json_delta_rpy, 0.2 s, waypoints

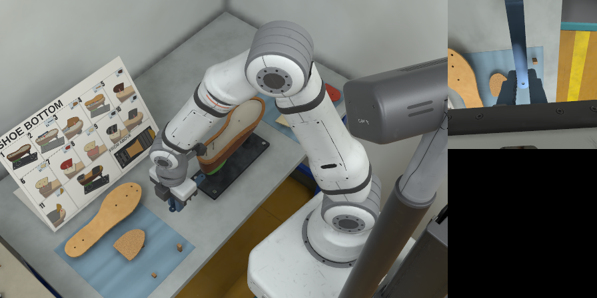R 385 223 165, -1 1 -100, -99 -13 1, 16. Base. Camera -173 576 1272, 44 -40 -80, -67 -74 1

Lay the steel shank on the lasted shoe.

{"arm": {"position": {"x": 19.1, "y": -52.0, "z": 22.8}, "rotation": {"roll": -0.4, "pitch": 0.0, "yaw": 0.0}, "grip": 0.08}, "base": {"forward": -0.1, "left": 0.0, "turn_left": 0.0}}
